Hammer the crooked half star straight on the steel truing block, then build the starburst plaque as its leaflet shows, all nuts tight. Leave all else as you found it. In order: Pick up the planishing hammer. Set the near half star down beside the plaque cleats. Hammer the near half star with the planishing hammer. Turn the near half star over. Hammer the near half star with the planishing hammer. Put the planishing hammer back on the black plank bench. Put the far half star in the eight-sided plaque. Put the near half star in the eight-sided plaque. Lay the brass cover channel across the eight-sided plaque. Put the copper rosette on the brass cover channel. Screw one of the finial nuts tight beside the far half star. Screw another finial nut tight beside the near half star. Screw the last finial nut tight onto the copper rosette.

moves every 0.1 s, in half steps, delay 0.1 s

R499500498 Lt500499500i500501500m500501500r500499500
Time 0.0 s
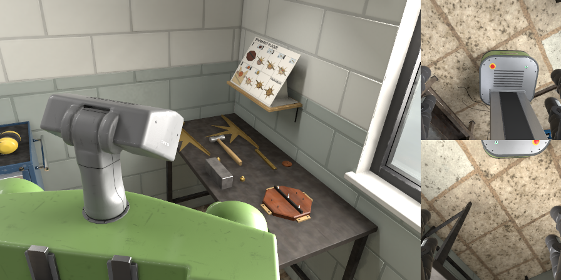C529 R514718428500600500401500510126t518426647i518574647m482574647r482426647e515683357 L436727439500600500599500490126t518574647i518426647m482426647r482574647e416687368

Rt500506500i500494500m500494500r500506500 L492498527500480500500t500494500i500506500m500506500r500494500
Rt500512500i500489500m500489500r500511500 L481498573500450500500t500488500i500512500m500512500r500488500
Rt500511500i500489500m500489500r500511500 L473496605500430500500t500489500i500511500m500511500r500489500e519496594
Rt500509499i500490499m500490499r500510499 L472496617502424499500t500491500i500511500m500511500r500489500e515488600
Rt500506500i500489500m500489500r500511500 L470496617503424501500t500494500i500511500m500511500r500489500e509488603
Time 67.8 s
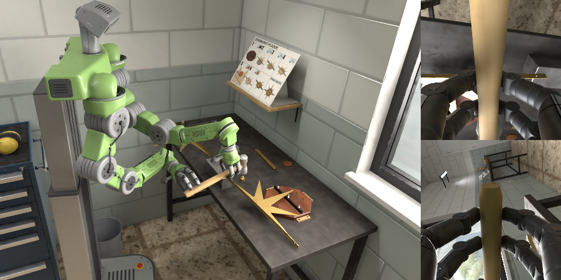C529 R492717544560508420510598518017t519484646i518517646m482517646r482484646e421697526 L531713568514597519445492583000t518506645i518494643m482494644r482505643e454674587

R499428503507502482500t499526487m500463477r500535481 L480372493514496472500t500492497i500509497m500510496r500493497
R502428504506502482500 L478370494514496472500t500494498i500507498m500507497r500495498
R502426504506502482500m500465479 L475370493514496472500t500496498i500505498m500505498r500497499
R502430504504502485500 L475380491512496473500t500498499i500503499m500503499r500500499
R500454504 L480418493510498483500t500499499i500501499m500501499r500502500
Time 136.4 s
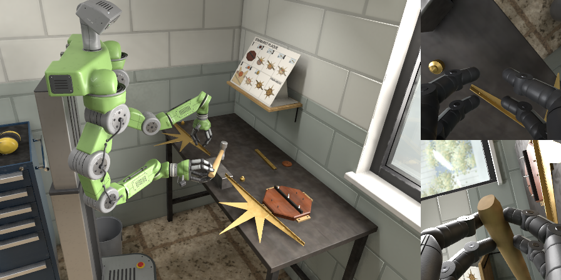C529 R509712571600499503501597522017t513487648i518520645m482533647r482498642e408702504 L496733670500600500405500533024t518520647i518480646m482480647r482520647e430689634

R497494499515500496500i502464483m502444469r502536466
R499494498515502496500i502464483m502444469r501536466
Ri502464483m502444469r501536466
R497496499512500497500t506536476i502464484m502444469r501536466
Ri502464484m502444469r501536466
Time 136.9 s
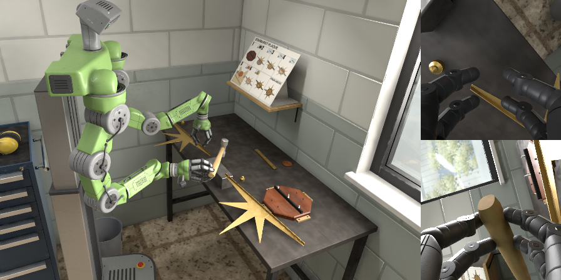C529 R509712571600497502502596527017t513487648i518520645m482533647r482498642e408702504 L496733670500600500405500533024t518520647i518480646m482480647r482520647e430689634

Ri502464484m501444469r501536466
Rt504537475i502464483m501444468r501536466
Ri502464483m501444468r501536466
R498494496512500497500i502464483m501444468r501536466 L498496496
Ri502464484m501444469r501536467 L498496494
Ri502464484m501444469r501536467
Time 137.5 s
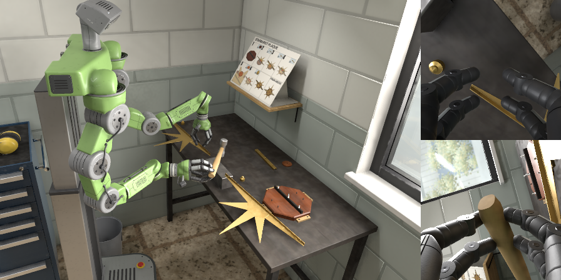C529 R509712571600497502502596527017t514487648i518521645m482533647r482499642e408702504 L496733670500600500405500533024t518520647i518480646m482480647r482520647e430689634

Ri502464484m501444469r501536467
Ri501464484m501444469r501536467
Ri501464484m501444468r501536466 Lt500501500i500499500m500499500r500501500
Rt504537474i501464484m501444468r501536466 L504470489498500501500t500507500i500493500m500494500r500506500
Ri501464484m501444468r501536466 L516430476498498501500t500512500i500488500m500488500r500512500
Ri501464484m501444468r501536467e501504502 L523404468498496501500r500510500e523432499
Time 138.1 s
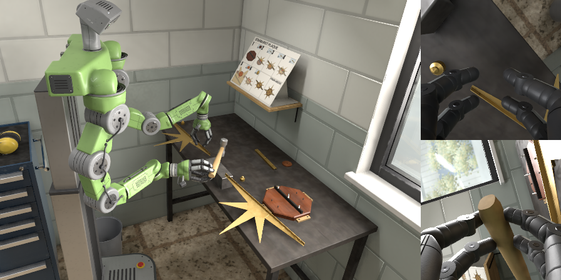C529 R509712571600497503502596527017t514487648i518521645m482533647r482499642e408702504 L496731669500600499405500533028t518522647i518478647m482478647r482522647e431688634

Ri501464484m501444468r501535467 L524400464498494501500
L526402459496494502500
L530410452496496500500
L534422442496496500500
L539438429496494502500
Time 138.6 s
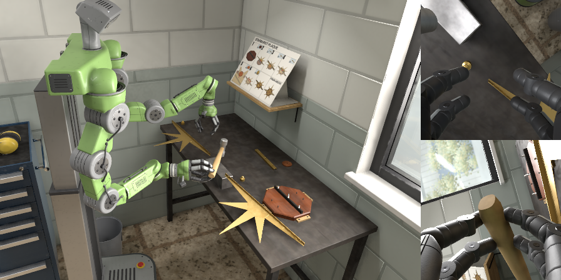C529 R509712571600497502502596527017t514488647i518521645m482533647r482499642e408702504 L504707659500600497404500529048t518532647i518468647m482468647r482532647e437670633

L542446419496494502500
L542452415496496502500
L538468412497496499500
L536490406497494499500
L532510406496494500500
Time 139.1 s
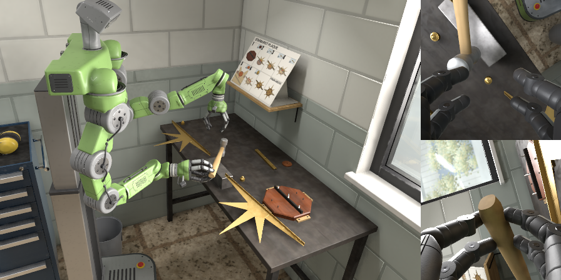C529 R509712571600497502502596527017t514488647i518521645m482533647r482499642e408702504 L514694641498600495403499525048t518532647i518468647m482468647r482532647e445657626

Rt505538474m501444468r501535468 L529522409496496500500
L517546432497496499500
L503572462497496499500
L494564485
L492530497
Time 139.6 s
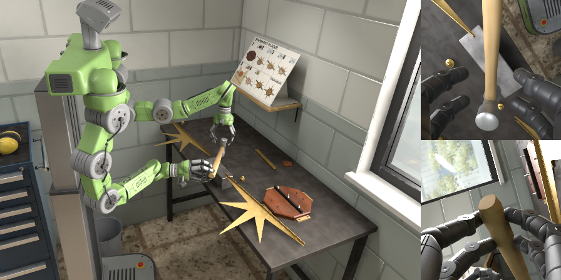C529 R509712571600497502502596528017t514488648i518521645m482533647r482499642e408702504 L521701620498600493402499520048t518532647i518468647m482468647r482532647e450666619

hold
Rt504538472
hold
hold
L497516499t500496500i500504500m500505500r500496500
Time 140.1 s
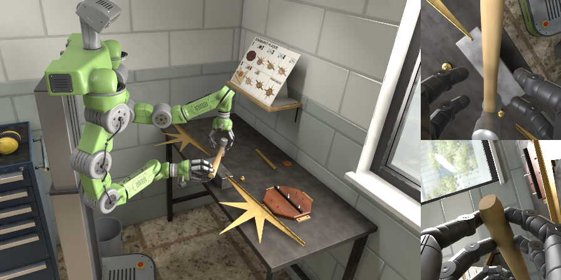C529 R509712571600497503502596528017t515488647i518521645m482533647r482499642e408702504 L521708619498600492402500520048t518532647i518468647m482468647r482532647e449670619

L497536497t500495500i500505500m500506500r500495500
L496546495t500495500i500505500m500506500r500495500
L496544495t500495500i500505500m500506500r500495500
L496544495t500495500i500505500m500506500r500495500
L496542495t500495500i500505500m500506500r500495500
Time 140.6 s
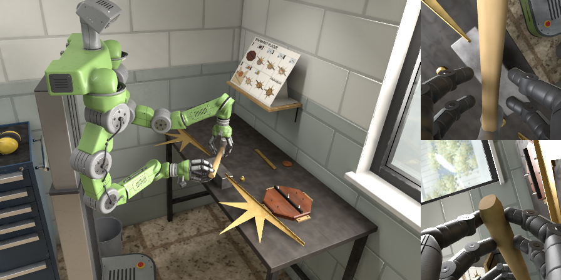C529 R509712571600497503502596528017t515488647i518521645m482533647r482499642e408702504 L521717618498600492402500520035t518525647i518474647m482475647r482526647e448677619

L497526497t500495500i500505500m500506500r500495500
Lt500495500i500505500m500506500r500495500e490482498
Lt500495500i500505500m500506500r500495500
Lt500495500i500505500m500506500r500495500
Rt504538472m500444467r500534469 Lt500495500i500505500m500506500r500495500
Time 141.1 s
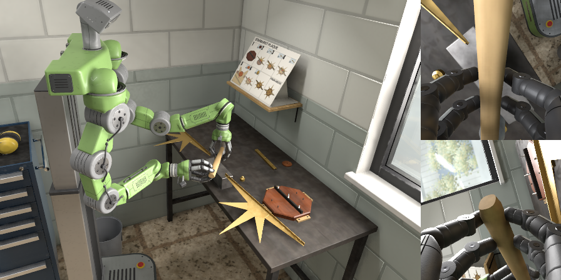C529 R509712571600497503502596528017t515488647i518521645m482533647r482499642e408702504 L521722618498600492402500520021t518517647i518481647m482483647r482519647e447680619

Lt500495500i500505500m500505500r500495500
Lt500496500i500505500r500495500
Lt500499500i500501500m500502499r500499500
Lt500494498i500508497m500509496r500492497
R497494499507500497500 Lt500489495i500515493m500515492r500485493
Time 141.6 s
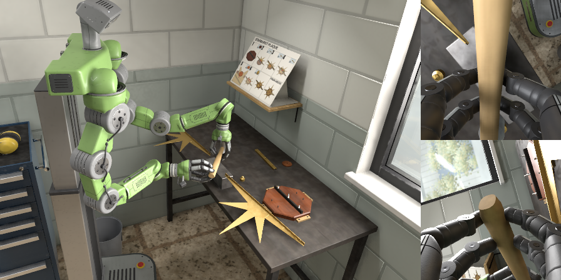C529 R509712571600497502502596528017t515488647i518521645m482533647r482499642e408702504 L520722618498600492402500520008t518511647i518488647m482491646r482512647e447680619

R497494499498500496500 Lt500488494i500517492m500518492r500483492
R496496502488500497500 L497496499t500503502i500497503m500495503r500502502
R496498502481500497500 L497494499t500504502i500496503m500494503
R496498502480502498500t503537472i500461483r500535470 Lr500503502
R496498502478502499500i500460482m500443465 L497492499i500499500
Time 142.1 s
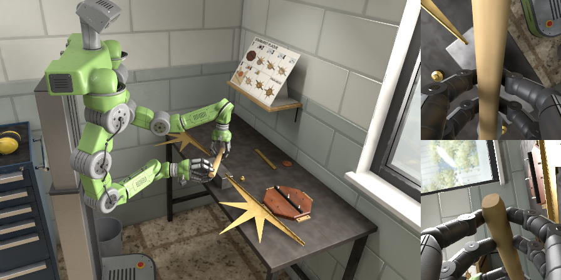C529 R509712571600496503503599516017t516489646i518523646m482532647r482499641e408702504 L520722618498600492402500520003t518510647i518491646m482492647r482509646e447680619

R496500502478500499500t502536472i500459480
R497500499487500499500t501535473i500457479r501535469
L498492501m500503498r500499499
Rt500534474i501455478m501446466r501537468 Lt500497499i500503499
L498492501i500504499m500504498
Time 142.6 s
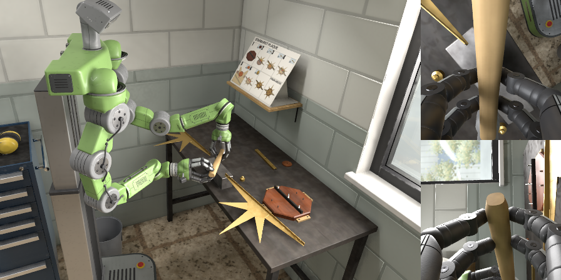C529 R509711572600496503504600501017t517492645i518525647m482530647r482497642e408702504 L520722618498600492402500520009t518512647i518487648m482487648r482511647e447680619

Lt501496499i500505498m500505498 B500500501
B505501508
Li500506498m500506498r500498500 B514503520
Lt500495498 B524505535
Rt500534475i501455478m501446465r501537468 Li500506498 B533508549
Ri501455477m501446465r501537468 Li500506497m500507497 B541510561
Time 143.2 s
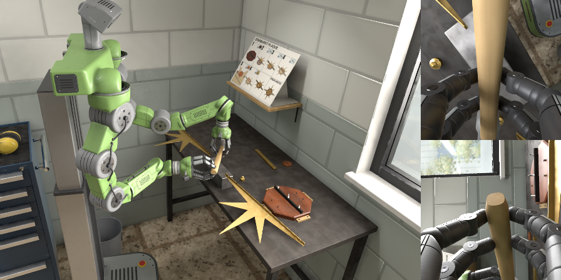C529 R512711579600496508504600502017t517492645i518525647m482530647r482497642e416702508 L521721626499600492401500515008t519512648i518488647m482488647r482511647e449680624

Ri502455477m501446465r501537468 Li500507497r500498499 B546511568
R500500504499500498500i502455477m502446465r501537468 Lt499494497 B549512573
Ri502455477m502446465r501537468 Li500507497m500507497 B550513575
Ri502455477m502446465r502537468 Lm500508497r500498499 B549513574
R490496498499502498500i502455477m502446465r502537468 Lt500494497i500508497 B545512569
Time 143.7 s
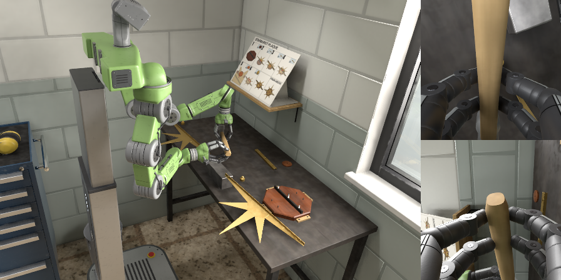C529 R528712622594495532504600502017t517492645i518525647m482530647r482497642e450702528 L524722670500600492401500490007t518511647i518489647m482488647r482510647e454680649

Ri502455477m502446465r502537468 Lt500493497 B540510560
R494498496501500497500i502455477m502446465r502537468 B533508550
R498498494501500497500t500533476i502455478m502446466r502537469 Lm500508497 B524505537
Ri502455478m502446465r502537468 Lt500492497i500508497 B514503521
Ri502455478m502446465r502537468 Lr500497499
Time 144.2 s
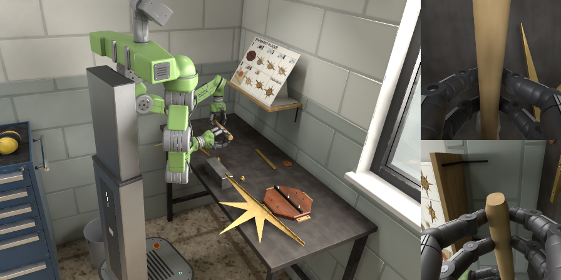C529 R530712658586494550505600503017t517492645i518525647m482529647r482497642e474702551 L518723704502600492404500471007t518512647i518489647m482489647r482510647e452680669

Ri502455477m502446465r502537468
R497496493i502455477m502446465r502537468 Lt500491497i500509496m500509496
Ri503455477m502446465r502537468
Ri503455477m502446465r502537468
Ri503455477m502446465r502537468 Lt500491496
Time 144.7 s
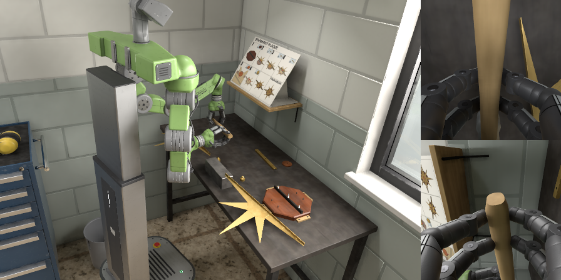C529 R529711661585494552505600504017t516492645i518525647m482529647r482497642e475702552 L516722706503600492405500469007t518511647i518489647m482489647r482510647e452680671

Ri503455477m502446465r502537468
Ri503455477m502446465r502537468 Lt500490496
Ri503455477m503446465r502537468 Li500510496
Ri503455477m503446465r502537468
Rt500529481i503461482m502452472r502533474 L498498496t500490496m500510496
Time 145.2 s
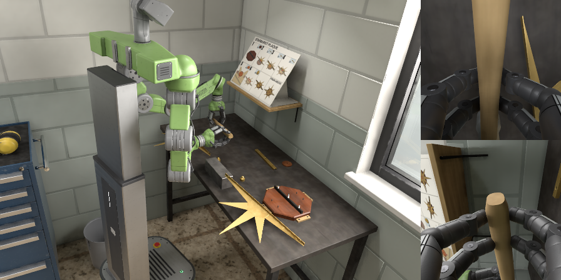C529 R530711661585494552505600503017t516492645i518525647m482529647r482497642e475702553 L516722707502600492405500469006t518511647i518489647m482489647r482510647e452680671

R499504498497500499500t500513493i501482495m501477492r501516491 L497506497498500501500
R499510498493498499500t500499500i500500501m500500501r500500501 L496512495496498500500
R497514497488500497500t500499500i500501500m500501500r500499500 L493516494494498501500t500490496
R496518495485500496500t500499500i500501500m500501500r500498500 L493520490491496499500i500511496
R496520500483504496500t500499499i500501499m500502499r500498499 L493522488489496500500t500490496
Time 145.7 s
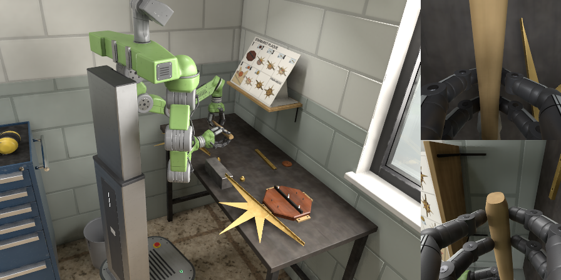C529 R530713661585496552506600498021t516489646i518527648m482531647r482496643e475702552 L516725706502599490405499468006t518510647i518489647m482490647r482510647e452682671

R495524504481510497500t500496499i500503499m500504499r500495500 L491526489489496500500
R493524509483514496500t501488501m500503500r500486503 L492526491491496499500
R495524513483516496500i500501500m500501501r500485504 L492526492491498499500
R496522515484518498500t502493501i500498500m500498500r500488503 L494522492491498499500
R494518516487518499500i500496500m500496500r500493502 L494518492491498499500t500502501i500502499
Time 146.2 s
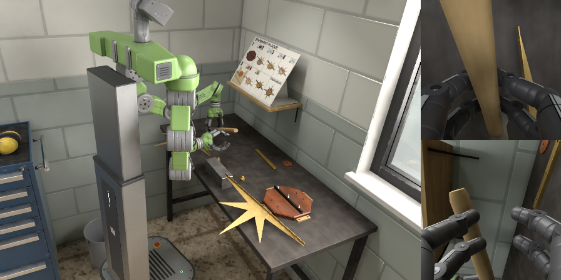C529 R529720663589500545509598482035t517479646i518530647m482534647r482484645e476703559 L514733703502598481406495466000t519505645i518493646m482492646r482511647e450685672

R493512509491512499500i500495500m500495500 L494510492t500504501i500499500m500506497r500494497
Ri500496500m500495500 Lt500504501i500498500
Rm500495500r500499500 Li500498501m500497501r500499500
Rm500495500 L497500499i500498501m500497502r500501501
Rm500496500 Lm500497501
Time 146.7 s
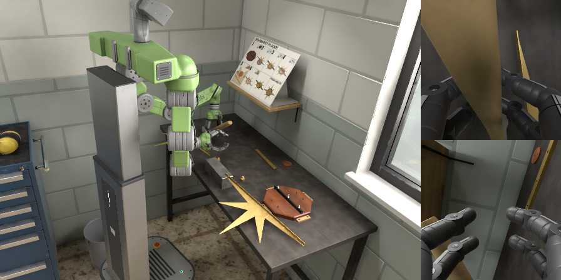C529 R528723665593502537507597475031t518477646i518524647m482528647r482477647e475704566 L513736702503597477406494465002t519509646i518491646m482494645r482509646e450686672

Rm500497500 Lm500499500
R500500500
R501500502
Lr500499499
hold
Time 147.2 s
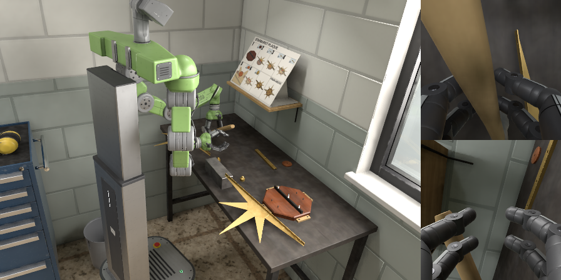C529 R529723665593503537507597475031t518477646i518524647m482524647r482477647e475704567 L513737702503597477406494465004t519509646i518490647m482489647r482511647e450686672

hold
R491482508488494498500t500495500i500504500m500505500r500495500
R484464518475488498500t500494500i500505500r500494500 Lm500502499
R481454521469486498500 Li500500499r500498499
R481454521469484498500m500502500
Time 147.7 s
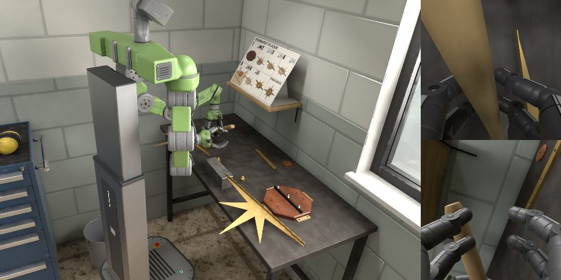C529 R527719668591506541510593465039t518472646i518528647m482528647r482472647e476703566 L513737702503597477406494465004t519509646i518490647m482489647r482511647e450686672

R483456522469484498500
R490460522471486497500 Lm500503499
R507474521482490499500 Lr500498499
R519492518
R515500511
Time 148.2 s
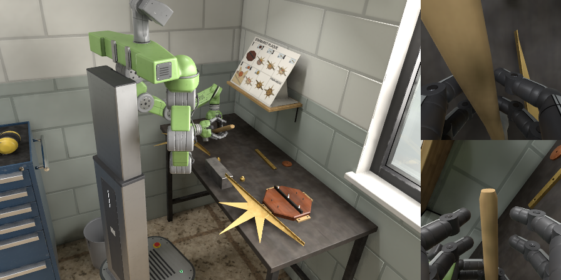C529 R526711674586516549516583446042t518471646i518529647m482529647r482471647e475700566 L513737702503597477406494465004t519509646i518490646m482489647r482511647e450686672

R505500502500500500500 Li500500501
Lm500504499
Lr500497499
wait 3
R497498497 Lm500504498
hold
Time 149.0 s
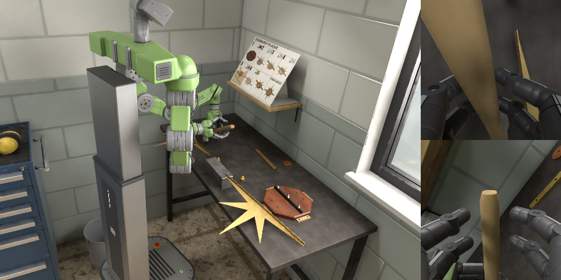C529 R527711675586516549516583446042t518471646i518529647m482529647r482471647e475701567 L513737702503597477406494465004t519509646i518489647m482490647r482511647e450686672

hold
hold
R511500506t500504500i500495500m500495500r500505500 Lr500496499
R523502512
R525504513t500504500i500495500m500495500r500505500
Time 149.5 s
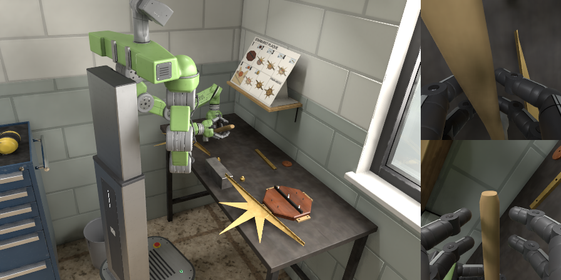C529 R528711675586516549516583446040t518472646i518528647m482528647r482472647e475701567 L513737702503597477406494465004t519509646i518490647m482490647r482511647e450686672

R520502511t500504500i500495500m500495500r500505500
Rt500504500i500495500m500495500r500505500
R502500499t500504500i500495500m500495500r500505500
Rt500504500i500495500m500495500r500505500
Rt500504501i500495500m500495500r500505500
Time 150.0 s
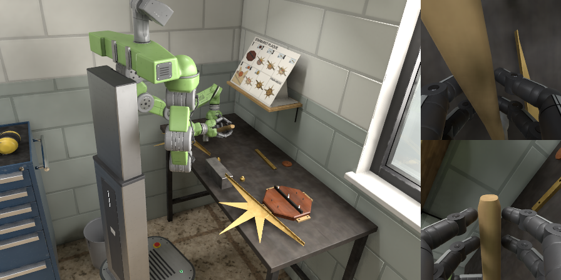C529 R532712678586516549516583446025t518479646i518520647m482520647r482480647e475701570 L513737702503597476406494465004t519509646i518490647m482490647r482510647e450686672

Rt500504501i500498500m500499500r500500499
Rt500506498i500489496m500489496r500511496
Rt500520490i500470484m500469484r500531485 Li500501499
Rt500531482i500455470m500455470r500544472
Rt500533479i500454466m500453466r500547467 Lm500505498
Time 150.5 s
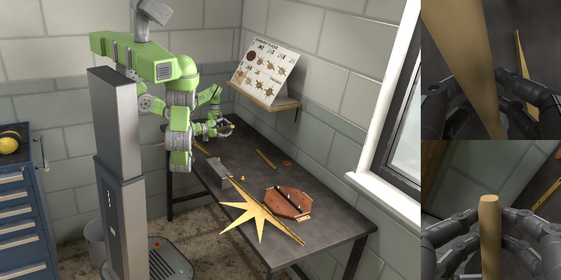C529 R532712678586516549516583446018t518482646i518517646m482517646r482482646e475701570 L513737702503597476406494465004t519509646i518490647m482490647r482510647e450686672

Rt500532480i500454467m500454467r500546468
L499496498500498500500t500504500i500497500m500502498r500500498
Lt500509500i500491500m500495498r500506498
Rt500531481 L500496500500496500500t500514500i500486500m500487498r500514498
L498496501501494502500t500515501i500484501m500480499r500520499
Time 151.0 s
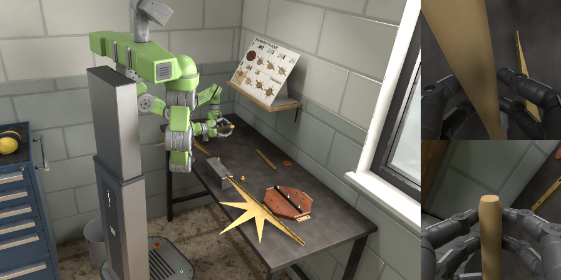C529 R532712678586516549515583446017t518484645i518516646m482516646r482483646e475701570 L514737702503597476407494464015t519516646i518485646m482487645r482514645e450686672

L497498499501490502500t500510500m500483500r500516500
L499500498499488503500t500505500m500492501r500507501
L502500499500486504500i500497500m500499502
L502498499500486504500r500499501
L502496499501488502500
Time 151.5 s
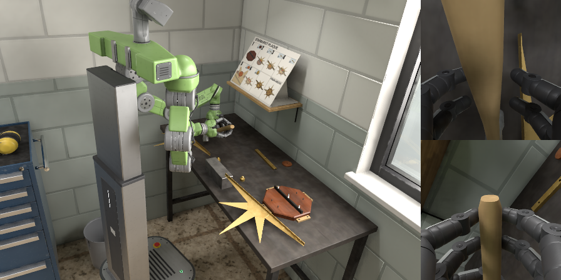C529 R532712678586516549515583446017t519484645i518516646m482516646r482483646e475701570 L514736703502597477411491455042t519529647i518471647m482470646r482530646e450686672

L499486503
L496472506500498500500
L497458508
L498450510
L495438513
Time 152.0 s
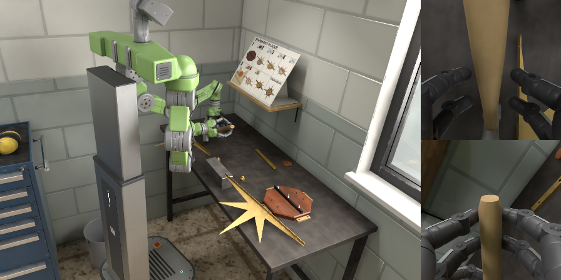C529 R532712678586516549515583446017t519484645i518516646m482516646r482483646e475701570 L514730704503597477413491451042t519529647i518471647m482471647r482529646e451684673

R499498498500502500500 L490432517
R502500499497508508500 L473446524505500502500
R506504498494514516500 L453472529508498503500
R510508493492518521500 L435496532512498502500
R513512490493520525500 L425508534512498502500
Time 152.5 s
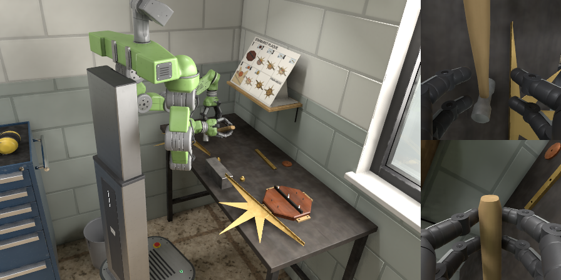C529 R533713677587522544508582443017t518483645i518516646m482516646r482483645e475700573 L509718710503598480414492450042t519529647i518471647m482471647r482529646e449677675

R513514490494520527500 L421512534514498503500
R515518489493520529500 L424514535515498504500
R516520487494520531500 L427516533515498504500
R516522487496518530500 L434522533512496503500
R516522487496518530500 L448532531510498502500
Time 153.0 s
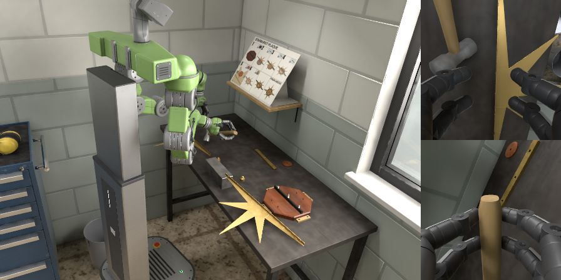C529 R537719674584548526475576440017t519483645i518516646m482516646r482483645e476698581 L488722720501600493415498448042t519529647i518471647m482471647r482529646e437682671

R515524485496518530500 L462544527507500501500
R517526484496518530500 L472550525505500502500
R517528484496516532500 L475552524505498502500
R515530485498516531500 L477552523
R515532485498514531500 L477548523504500500500
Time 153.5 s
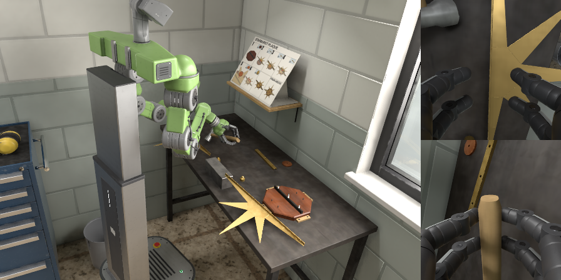C529 R541727670569572512446562443017t518483645i518516646m482516646r482483645e480695588 L479735728500600498415499447042t519529647i518471647m482471647r482529646e432690671

R515532485498514531500 L486528513
R513534484499514533500 L494510502
R513536484499512533500 L499498498
R513538484499510533500
R511538485499510533500
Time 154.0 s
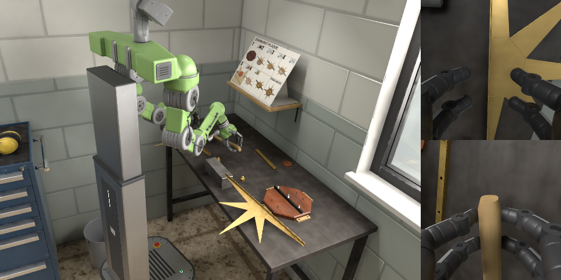C529 R544736667548588504425543449017t518483645i518516646m482516646r482483645e485693594 L476740731500600499415500447042t519529647i518471647m482471647r482529646e431693671

R510538487500510530500
R509534490501508528500 Le495460493
R506532489500508526500 Le495460493
R505530491502506525500 Le495458493
R505532491501506523500t500532481i500455469r500545470 Le495458493
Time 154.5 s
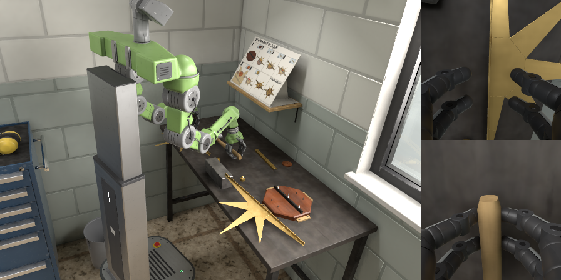C529 R546748664518598501412516456017t518483645i518516645m482516646r482483646e493691598 L476740731500600500415500447042t519529647i518471647m482471647r482529646e431693671

R503528492502504519500 Le495458493
R501524493501504517500 Le495458493
R502516495501502513500 Le495458493
R503510497501502508500 Le495458493
Le495458493
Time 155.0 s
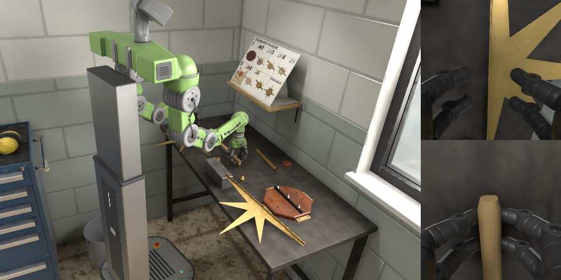C529 R546755663501600501410501457016t518483645i518516645m482516646r482483646e499690601 L476740731500600500415500447042t519529647i518471647m482471647r482529646e431693671

R498500496 Le495458493
Le495458493
Le495458493
Le495458493
Le495458493
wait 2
L499500498
hold
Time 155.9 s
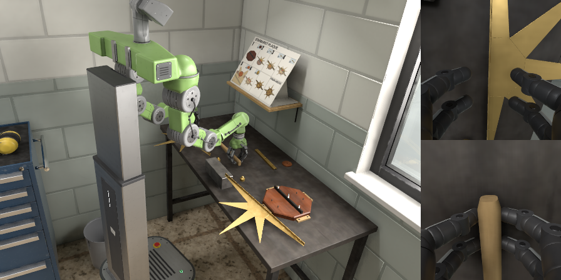C529 R546755663500600502409501458016t518483645i518516645m482516646r482483645e499690601 L476740731500600500415500447042t519529647i518471647m482471647r482529646e431693671

hold
hold
Rt500518492i500474488m500473487r500526488 L500512500t500495500i500506500m500506500r500496500
Rt500501500i500499500m500499500r500501500 L501526502
Rt500499500i500501500m500501500r500499500 L501534502t500495500i500506500m500506500r500496500
R498498496t500499500i500501500m500501500r500499500 L500534500t500495500i500505500m500505500r500496501
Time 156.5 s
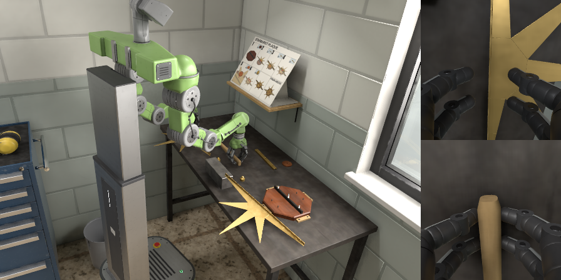C529 R546755663500600502409501458018t518482646i518516646m482517646r482482646e499690601 L476743731500600500415500447034t519525647i518475647m482475647r482527646e431694671

R498484496t500499500i500501500m500501500r500499500 L500530500502502499500r500496501
R497464497t500498500i500502500m500502500r500499500 L498526501r500495500
R497450497t500492500i500509500m500509500r500492500 L499522498t500496499i500506498m500506498r500495498
R495448498t500492500i500509500 L497522497t499500500i500501500m500500499r500498500
R497450497t500496500 L498520496t500501500m500499500
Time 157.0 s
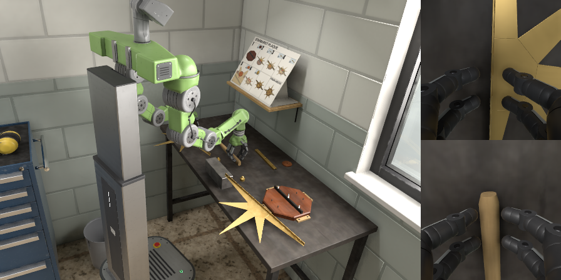C529 R546749663500600502409501458028t518477646i518521646m482522646r482478646e499689600 L477751732500600500415500447023t519519646i518481647m482481646r482520646e431696670

R497454497 L499518498
R499472498 L502510499
R500488500 Li500499500
R499498498
Rt500499500
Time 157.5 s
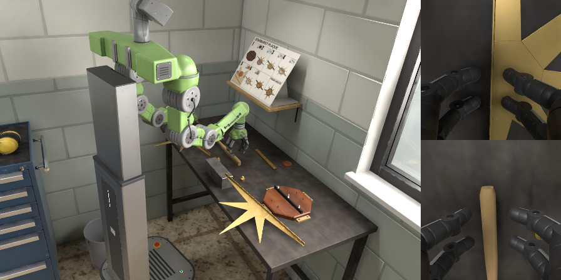C529 R545740663500600502409501458039t518473646i518528646m482528646r482472646e499686600 L477755732500600500415500447024t518520646i518481647m482480646r482520647e430697670

R502498495t500502500i500498500m500498500r500502500 Lt500498500i500503500m500502500r500496500
R513488479t500504500i500496500m500495500r500504500 Lt500496500i500506500m500504500r500494500
R527476460500502500500r500504500 Lt500496500m500505500
R533470451500504500500t500504500i500496500m500495500r500504500 Lt500496500i500506500m500505500r500494500
R535470450t500504500i500496500m500496500r500504500 Lt500496500i500506500m500505500r500494500
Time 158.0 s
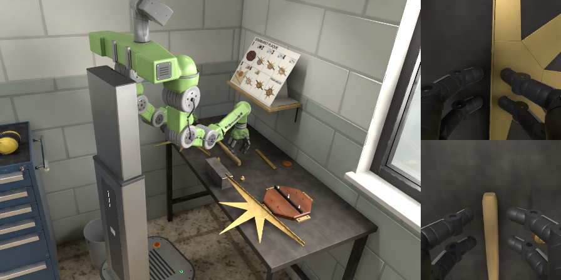C529 R548738659500600502409501459033t518476646i518525646m482524646r482475646e499685598 L477755732500600500415500447016t518517646i518485647m482484646r482516647e430697670

R535472450498502501500t500499500i500500501m500499500r500501500 Lt500496500i500506500m500505500r500494500
R533470451498504501500t500507498i500489497m500488497r500512497 L497500499t500496500i500506499m500505500r500494499
R533470451t500501500i500498500m500499500r500501500 Lt500496500i500506499m500505500r500494499
R533470451t500505499i500491498m500492498r500508498 Lt500496500i500505500m500505500r500495500
R535472450497502499500t500498501i500503501m500504501r500496501 Lt500496500i500500499m500505500r500501500
